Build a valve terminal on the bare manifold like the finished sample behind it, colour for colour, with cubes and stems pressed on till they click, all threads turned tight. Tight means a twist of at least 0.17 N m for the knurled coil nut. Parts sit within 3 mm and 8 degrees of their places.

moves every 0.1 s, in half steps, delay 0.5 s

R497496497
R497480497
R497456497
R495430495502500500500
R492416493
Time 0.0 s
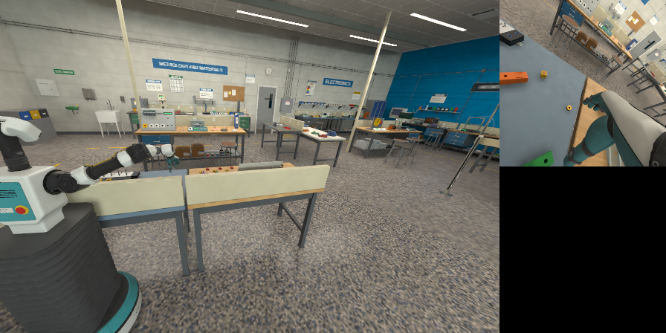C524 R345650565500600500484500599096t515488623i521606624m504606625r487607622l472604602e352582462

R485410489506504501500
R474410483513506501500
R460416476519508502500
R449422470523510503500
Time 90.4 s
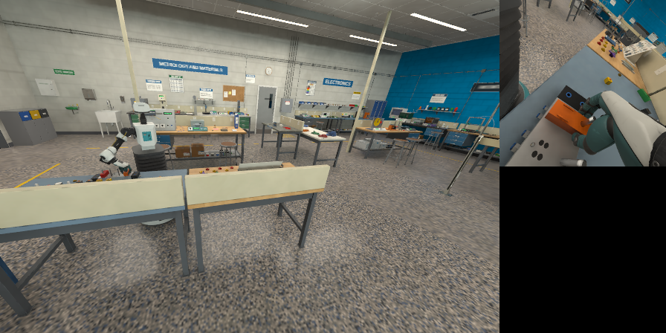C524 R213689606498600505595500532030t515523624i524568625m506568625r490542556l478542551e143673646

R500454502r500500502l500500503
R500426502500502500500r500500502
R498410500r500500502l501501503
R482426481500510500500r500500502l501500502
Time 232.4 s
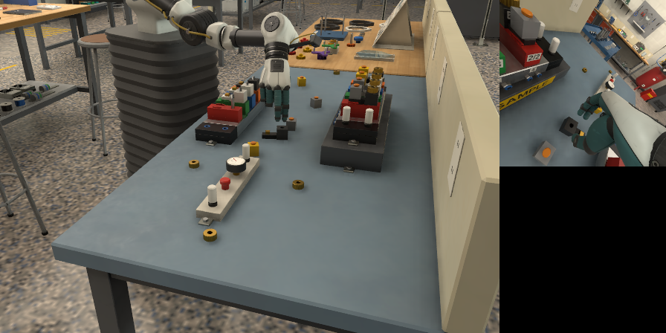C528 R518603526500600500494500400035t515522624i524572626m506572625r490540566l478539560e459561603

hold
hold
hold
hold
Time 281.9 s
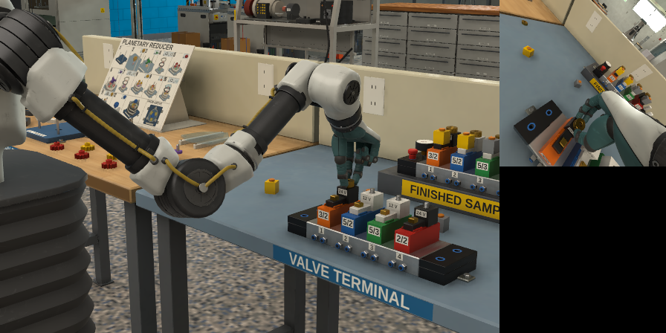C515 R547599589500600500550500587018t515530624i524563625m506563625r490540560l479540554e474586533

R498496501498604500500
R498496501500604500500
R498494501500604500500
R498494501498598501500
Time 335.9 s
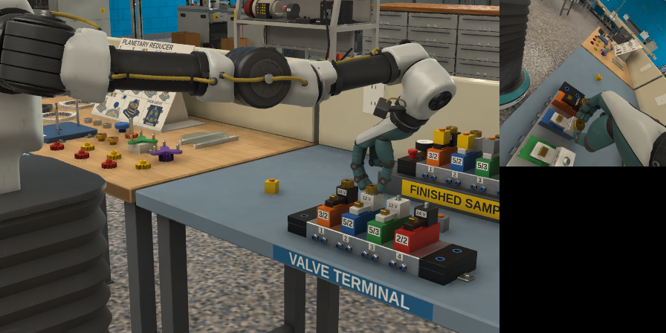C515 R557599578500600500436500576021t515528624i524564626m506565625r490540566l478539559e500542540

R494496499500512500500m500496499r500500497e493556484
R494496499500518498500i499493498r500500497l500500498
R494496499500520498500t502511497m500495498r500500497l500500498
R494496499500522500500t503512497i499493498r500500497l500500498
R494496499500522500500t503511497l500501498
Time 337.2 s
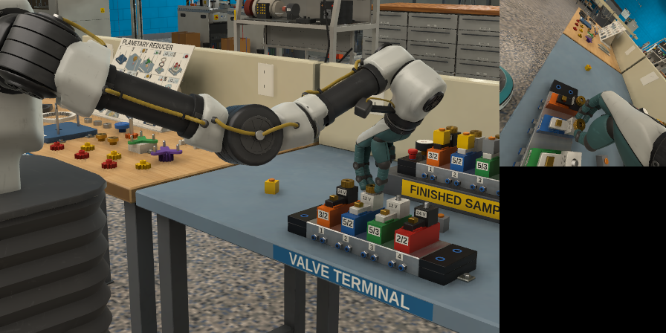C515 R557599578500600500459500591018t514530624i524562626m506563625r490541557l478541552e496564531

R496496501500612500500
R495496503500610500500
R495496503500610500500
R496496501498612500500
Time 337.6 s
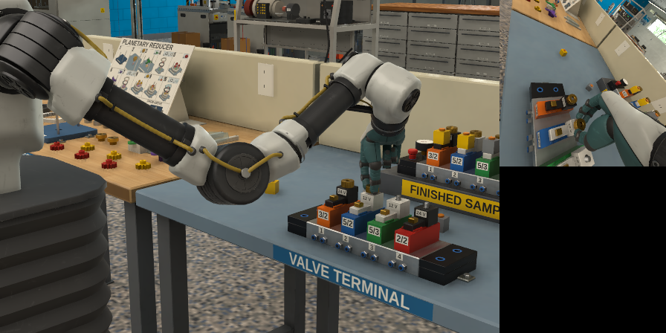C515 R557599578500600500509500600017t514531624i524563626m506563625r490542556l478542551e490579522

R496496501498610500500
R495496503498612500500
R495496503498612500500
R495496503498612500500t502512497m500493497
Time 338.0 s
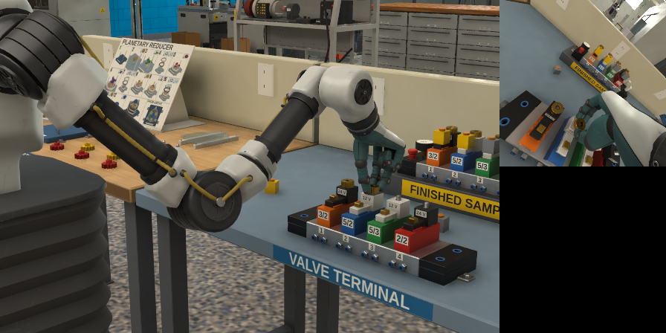C515 R556599578500600500577500564017t515531624i524563626m506564625r490543556l478542551e479589527

R498496501498608501500
R498496501498598501500
R496494501498586500500
R496494501498576500500
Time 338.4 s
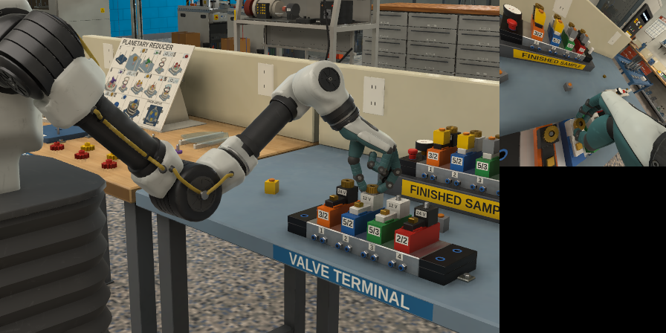C515 R556599578500600501600500491017t516531624i524563626m506563625r490543556l478542551e471588543

R498494501500562500500t500510497i499492498m500496499
R498494501500552500500t500509498i499493498r500501500
R496494499500536500500t500508498
R494496499500518500500
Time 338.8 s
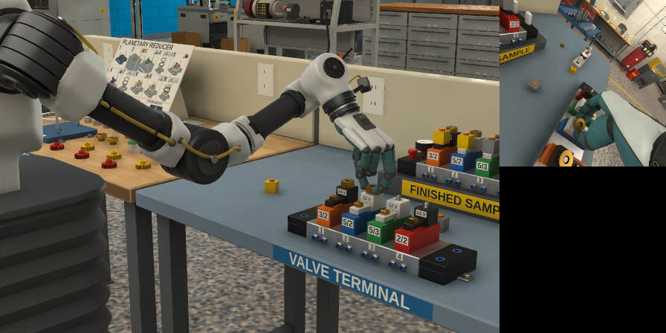C515 R556599578500600501566501425017t516531624i524563626m506563625r490543556l478542551e475574555

Rt502508498
hold
Rt501509497
Rt501507498i499495499m500497499
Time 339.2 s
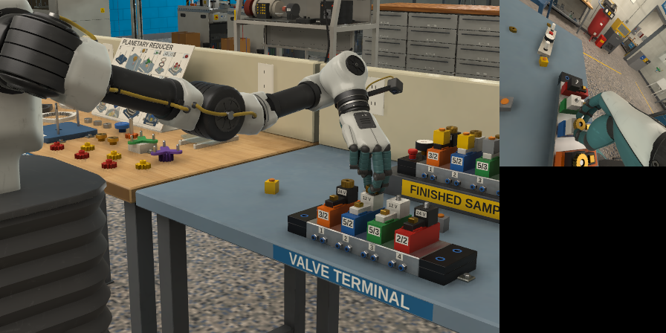C515 R557599579500600500525500403017t515531624i524563626m506563625r490543556l478542551e482557561

R496496501500494500500t500502500i500499500m500499500
R496496501500486500500t500499500i500501500m500502500
R496496499500468498500t500497500i500503500m500504500
R496496499500452498500t500495500i500505500m500505500
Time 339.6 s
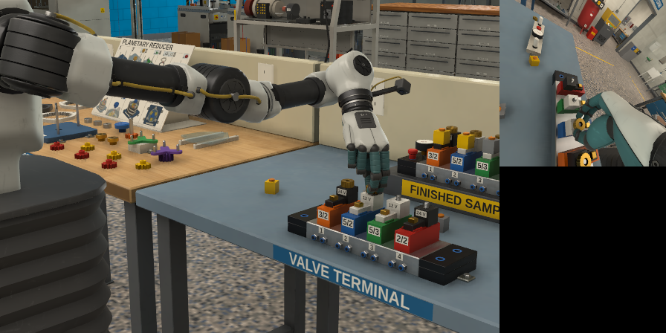C515 R557599579500600500517500401017t515530624i524563626m506563625r490543556l478542551e483552561

R494496499500444500500i499505499m500504500r500500503l500499501
R496496499500436500500t500497500i500502499m500502500r500498506l501498505
R496498499500420500500r500496505l500499504
R497498497500406500500r500498505l500499502
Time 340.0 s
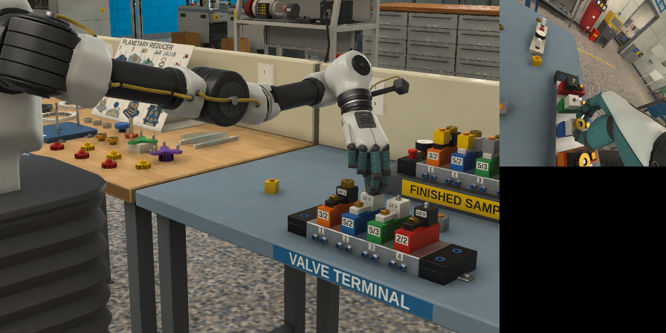C515 R557599579500600500521500402019t516530625i524564626m506564626r490543556l478542551e483554561

R497496497499398498500r500499504l501498503
R496494499499396498500r500501503l501499503
R496496499500394500500r500500502l501499502
R498494500500394500500l500500501
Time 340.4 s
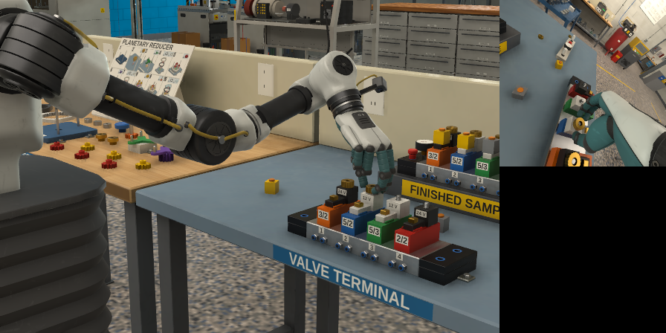C515 R556599579500600501557501418029t515525624i524569625m506569625r490542559l478540553e477571557

R498496500500394500500l500500501
R496496499500394500500
R496496499500394500500l500501501
R496496499500394500500
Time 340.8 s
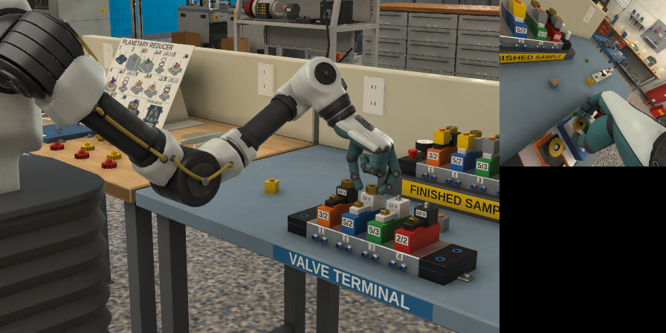C515 R556599578500600500596500474029t515525624i524569625m506569625r490540565l479538557e471586547

R498496500502394500500
R499496498501396502500
R499496498501396502500
R498494500500400502500
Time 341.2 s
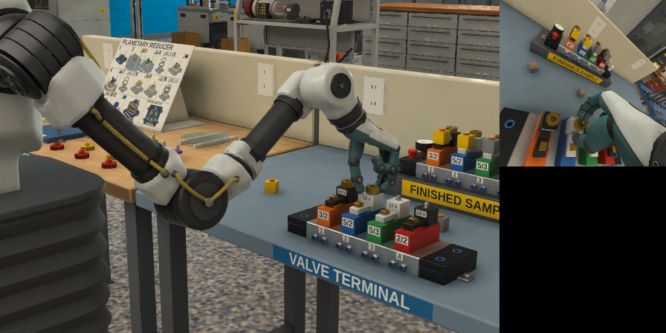C515 R556599578500600499588500548029t515525624i524569625m506569625r490540566l479538559e475590532

R498494500500412500500
R498494500500422500500
R498496500500436500500
R496494499500454500500
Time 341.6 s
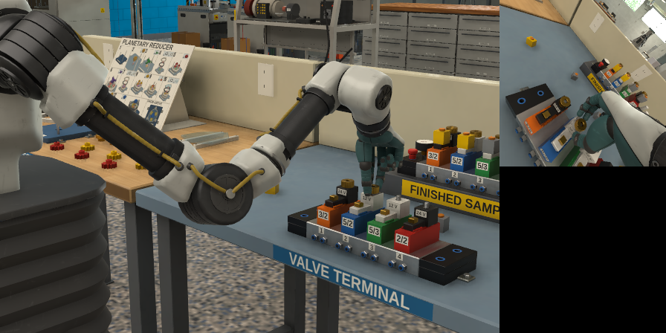C515 R556599578501600499531500595029t515525624i524569625m506569625r490540566l479539559e486583521

R496494499500466500500
R496496499500472500500
R496496499500474500500
R494496499500480500500
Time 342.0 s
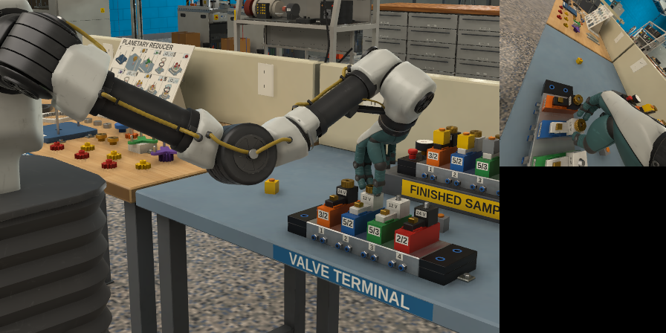C515 R556599578501600500474500597029t515525624i524569625m506569625r490540566l479539559e495568528

hold
hold
hold
hold
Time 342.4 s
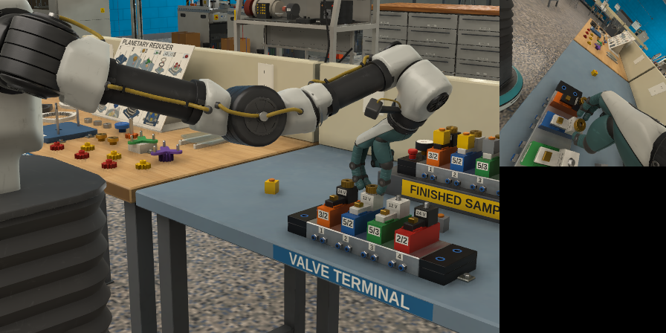C515 R557599578500600500445500583029t515525624i524569625m506569625r490540566l479539559e499554536

Rt500505500i499496500m500495500
hold
Rt500505500i500496500m500495500
Rt500504500i500496500m500496500
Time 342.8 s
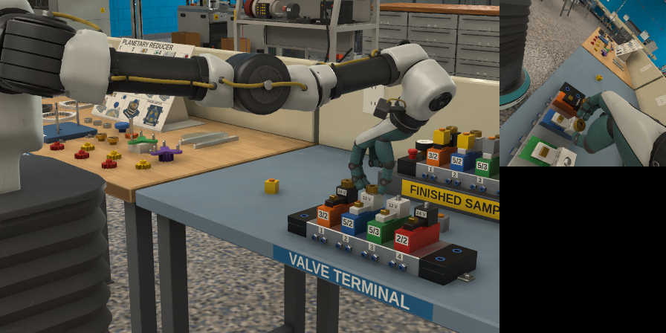C515 R557599578500600500435500576029t515525624i524569625m506569625r490540566l479539559e500544539

Rt500500499i500501500m500499499
Rt500505498i500499499m500497498r500500499l500500499
Rt500509497i499497499m500495498r500500497l501500497
Rt500510498
R494494501500502498500r500500497l501501497
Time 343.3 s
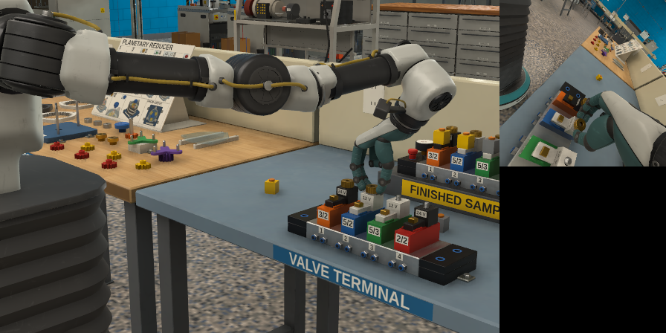C515 R557599578500600500436500576021t516529624i523565625m506565626r490540566l479539559e500544539

R494494501500510498500t501509498i500497499m500495498r500500497
R494496501500520500500i500496499m500494498r500500497l500500498
R494496499500524500500t501510498r500500497l500500498
R494496499500524500500
R494496499500524500500t501510497r500501497l500501498
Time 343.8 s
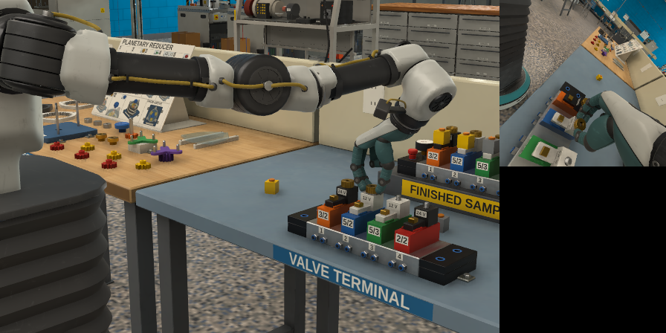C515 R557599578500600500436500577018t515531624i523564625m506564625r490540563l479539557e500544539

R494496501500524500500
R494496501500536500500t502511497m500493497l500501498
R494496501500558500500t502512497i499496499r499501499
R494496499500572500500t502514496i499495499m499492497l500501499
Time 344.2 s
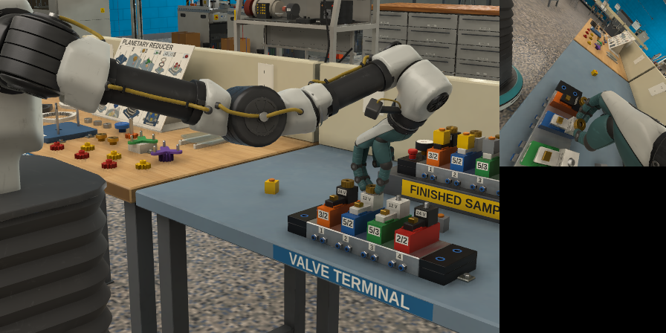C515 R557599578500600500445500583018t515530624i524563625m506564625r490540560l479540554e498556535

R494496499500586500500t503514496r500502499
R494496501500600500500t503513496
R496496501500608500500
R496496501500610498500
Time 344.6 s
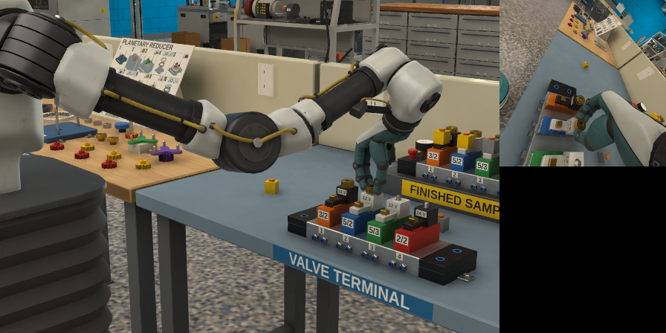C515 R557599578500600500467500595018t515530624i524563625m507563625r490541557l478541552e496566530

R496496501500610498500
R496496501500612500500
R496496501498612500500
R496496501498610500500
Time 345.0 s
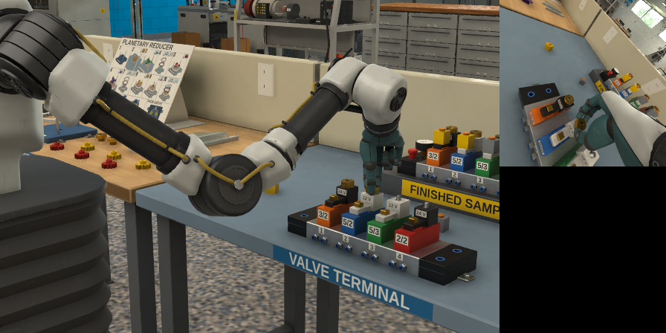C515 R556599578500600500521501598017t515531624i523563625m506564626r490543556l478542551e488581521

R496496501498612500500
R496496501498610501500
R496496501498612501500
R498494501496610501500
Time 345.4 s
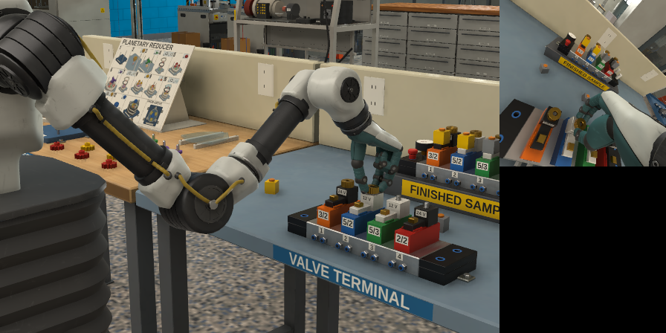C515 R556599578500600501589500546017t515532624i524564625m506564626r490543556l478542551e477590529

R496494499496604501500t500511497i499493498
R496494499498592500500
R496494499500582500500
R496494499500568500500
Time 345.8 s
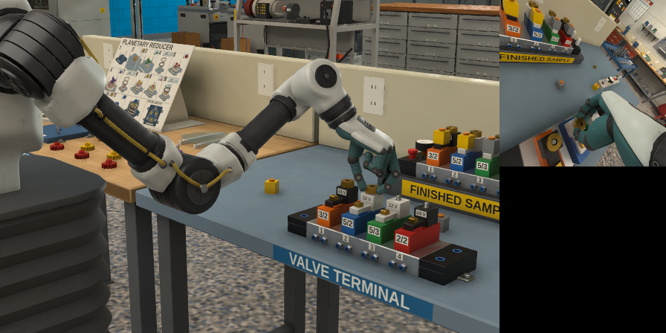C515 R556599579500600502595501470017t516532624i524564625m506564626r490543556l478542551e471587545

R496494499500556500500
R496494499500544500500
R494494499500526500500
Rt499510497i499495498m500494498
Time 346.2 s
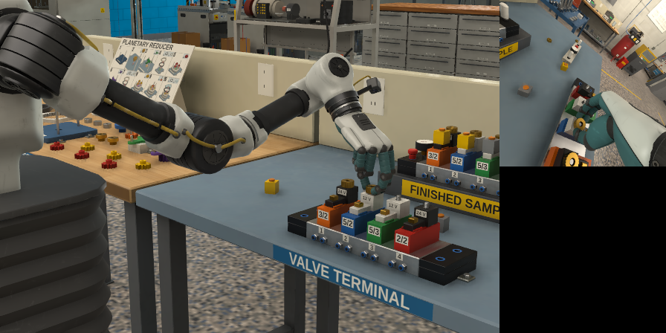C515 R557599579501600501553500415017t517531624i524563625m506563625r490543556l478542551e476572556

hold
Rt499511496
Rt499511497
R494494499500496500500t499505499i499498500m500497499
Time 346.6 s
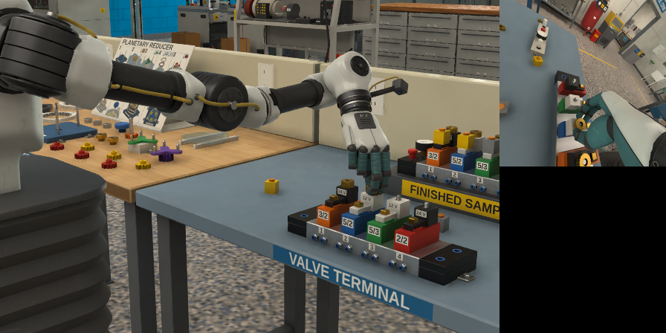C515 R557599579500600500518500402017t517531624i524563625m506563625r490543556l478542551e483555561

R494494499500490500500t500499500i500501500m500501500
R494494501500474500500t500498500i500503500m500503500
R494496501500456500500t500496500i500504500m500505500
R496496499500446500500
R496496499500440500500m500502500
R498498500500426500500m500501500r500499502l500499502
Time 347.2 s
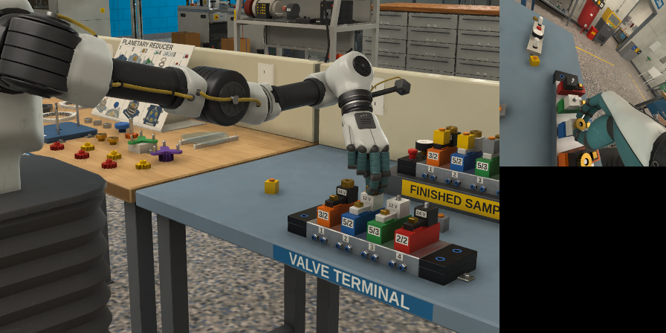C515 R557599579500600500517500401018t516530624i524563625m506563625r490543556l478542551e483553561

R496498499500410500500t499499500r500499504l500499503
R497496497499400498500r500497505l501498506
R496496499499394498500i500501500r500499506l500499504
R496496499500396500500m501500500l500500503
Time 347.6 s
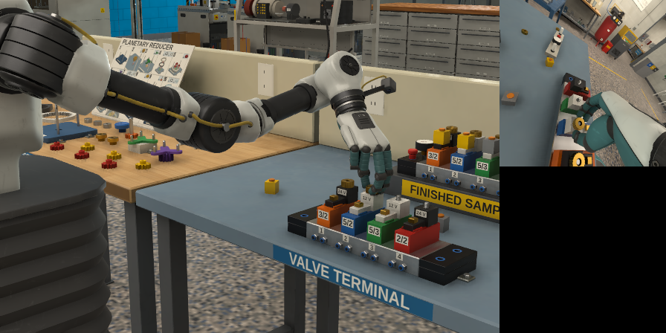C515 R556599579500600500542500409026t516527624i524567625m506568626r490543556l478542551e479566558

R496496499500396500500r500501503l500500502
R498496500500394500500r500500502
R498496500500392500500
R496496499500394500500r500499501l500500501
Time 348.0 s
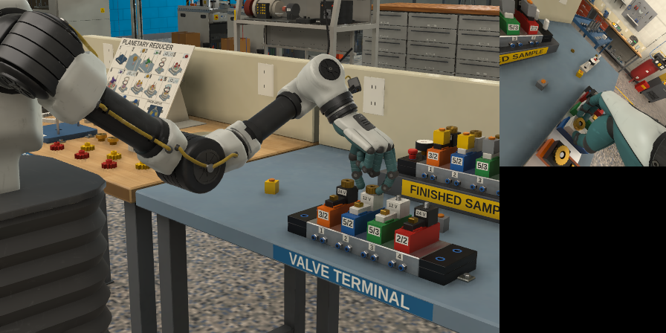C515 R556599578500600500587500450028t516526624i524568625m506569626r490541560l478540554e472582550

R496496499500396500500
R496496499502394500500l501499501
R499496498501394502500
R499496498500396502500
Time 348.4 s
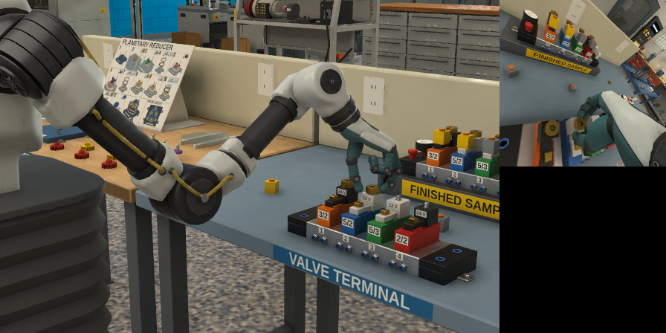C515 R556599578500600500597500523028t516525624i524569625m507569626r490541565l478540558e473590537

R500496500500396500500
R498494500502406500500
R498494500501420502500
R498496500500430500500
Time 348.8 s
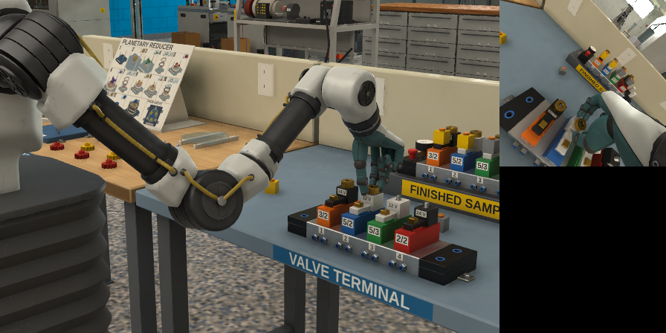C515 R556599578501600499555500584028t516525624i524569625m507569626r491540566l478540559e482587523

R496496499500444500500
R496496499500462500500
R496494499500472500500
R496494499499476498500
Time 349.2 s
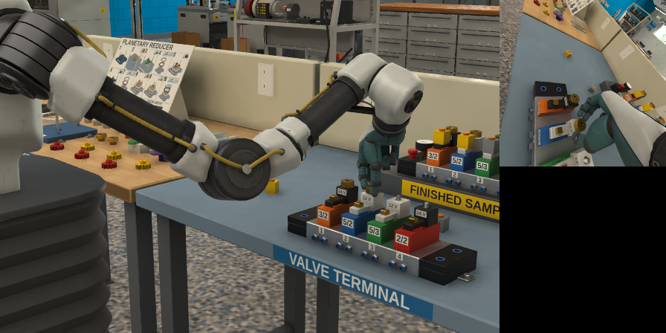C515 R556599578501600500486500599028t516525624i524569625m507568626r491540566l479539559e493574525

R496494499499478498500
R494496501500486500500
R492496500500494500500
hold
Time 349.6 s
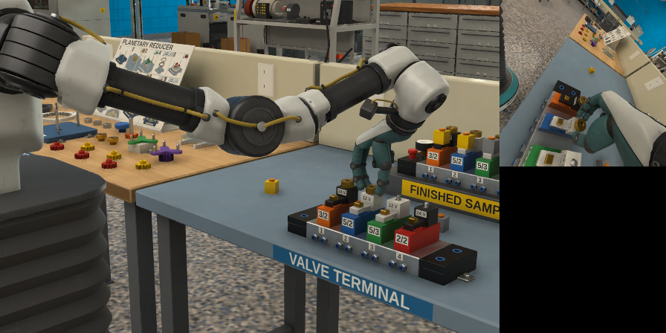C515 R557599578500600500448499585028t516525624i524569625m507568626r491540566l479539559e498559534

R495496497
hold
hold
Rt499501500m500498500
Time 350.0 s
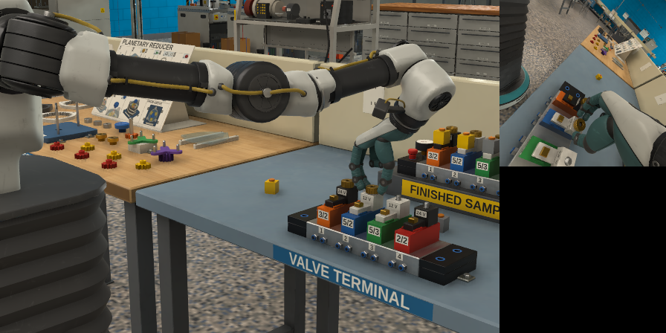C515 R557599578500600500436500577028t516525624i524569625m507568626r491540566l479539559e500546539

Rt499504500i500496500m500494500
hold
Rt500504500i500496500m500496500
Rt500504500i500496500m500499499
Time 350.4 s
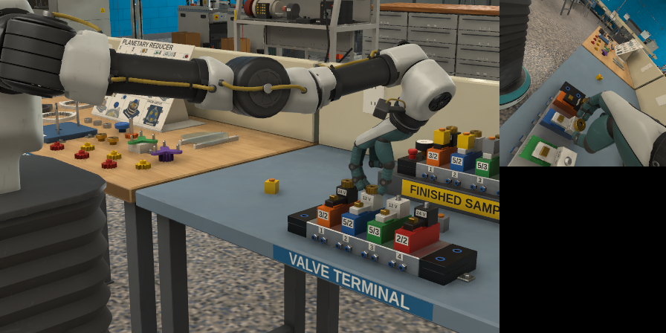C515 R557599578500600500435500576028t516525624i524569625m507568626r491540566l479539559e500545539

R494496499t500503499i500499499m499497498
Rt501505498i499499499m499495498r500500497l500500498
R496496499500506500500t501506498i499499499
R494496499500516500500t501507498i499497499m500495498r500500497l501500497
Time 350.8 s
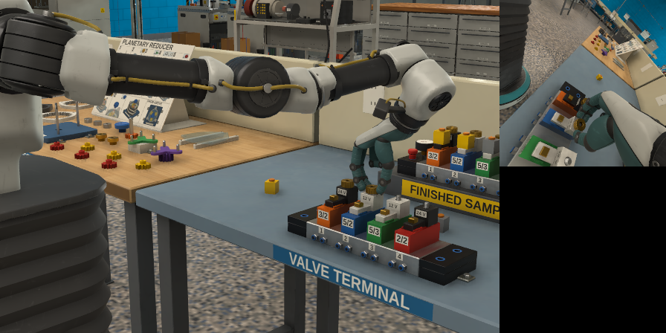C515 R557599578500600500436500576021t515529624i524565625m507564626r491540566l479539559e500545539

R492496498500522500500t500508498m500495498r500500497
R492496498500524498500l501500497
R494494499500524500500t501510497i500496499m500494498r500500497
R494494499500524500500t502511497m500493498r499500497l500500498
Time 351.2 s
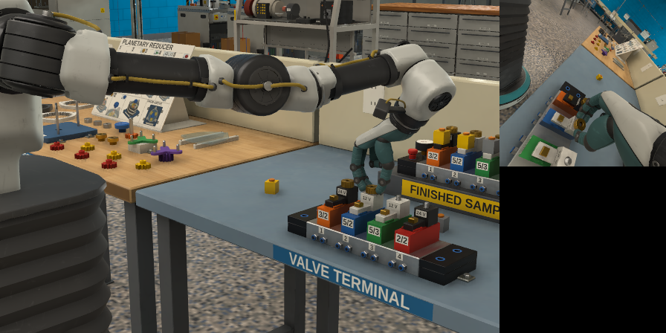C515 R557599578500600500436500577019t515530624i523564625m506564625r491540564l479539558e500544539

R494496499500526500500t502512497l500500498
R494496501500542500500i499495499m500492497r500501498l500501498
R494496501500564500500t503512497
R494496499500580500500i499496499r500501499l500501499
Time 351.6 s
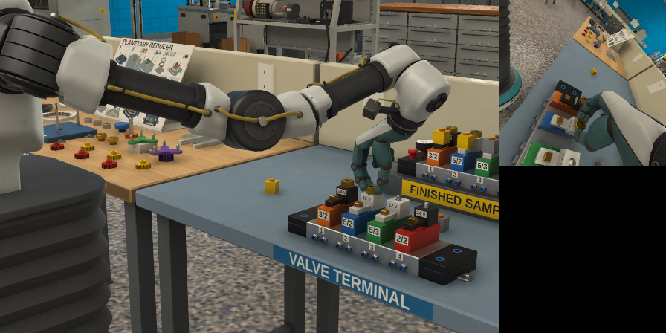C515 R557599578501600500448500586018t514530624i523564624m506563625r491540561l480539555e498558534

R494496499500592500500
R494496501500604500500r499501499l500501499
R494496501500610498500
R494496501500610498500
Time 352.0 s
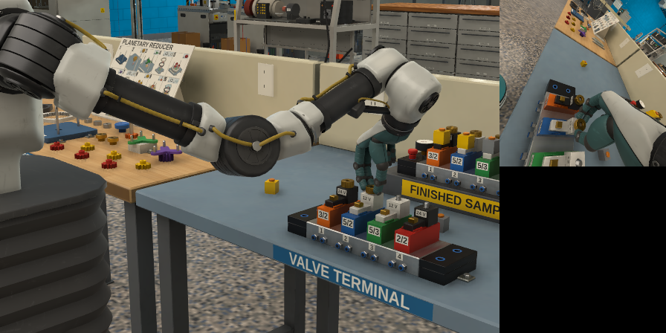C515 R557599578500600499471501596017t513530624i523563624m506563625r490540558l479540552e495567529

R496496501500610498500i499494499m500491497r500502499l500501499
R496496501500612500500
R495496503500612500500
R495496503498610500500
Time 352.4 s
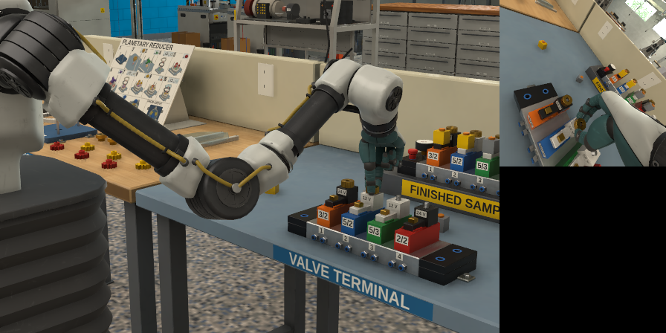C515 R556599578500600500538501593017t514531624i523564625m506564626r490541557l479541552e487582521

R496496501498610501500
R496496501498612501500
R498496501498612501500
R496496501496610499500
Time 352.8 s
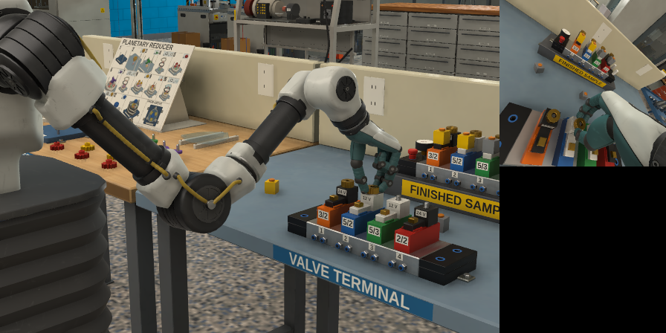C515 R556599578500600501592500539017t515532624i524564625m507564626r490543556l478542551e475590531

R496496501496598499500
R496496501498586500500t499509497i499495498m499493497
R496494501500576502500
R496494501500564500500t499507498i499496499m500494498
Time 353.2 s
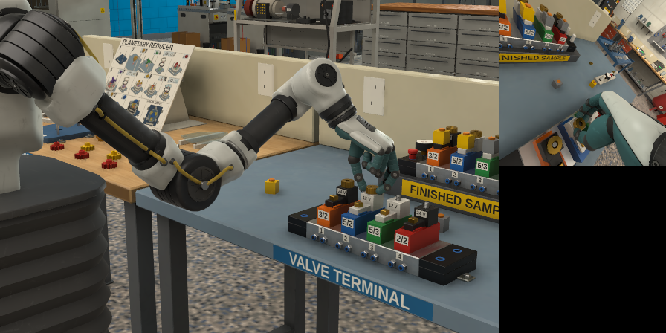C515 R556599578500600502593501462017t516532624i524564625m507564626r490543556l478542551e471586546

R496494499500552500500t499509498i499495499
R496494499500536500500t500511497m500493498
Rt500510497m500494497
R494494499502504500500t500511497m499493497
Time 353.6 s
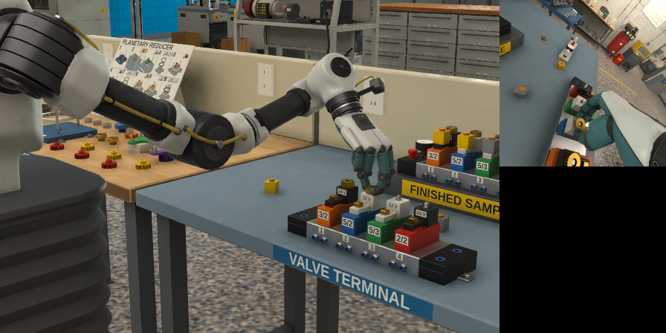C515 R556600579501600500554500416017t516531624i524564625m506563626r490543556l478542551e477571557

Rt500512496
R494494499500500500500t500510497
Rt500512496i499495498m500493497
hold
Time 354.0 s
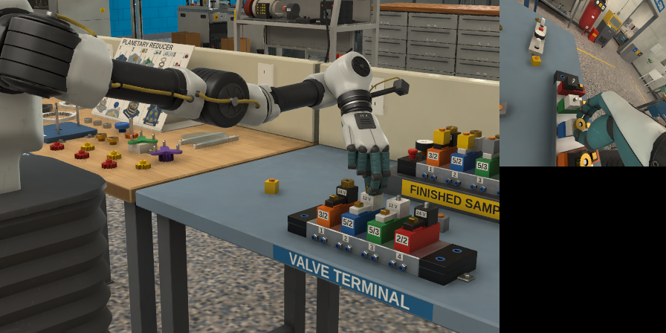C515 R557599579500600499518499402018t515531624i523563625m507563626r490543556l478542550e483553561

Rt500508498i500496499m500495498
R494494501500494500500t500502500i500499500m500499500
R494494501500486500500t500499500i500501500m500501500
R496496501500468500500t500497500i499503500m500503500
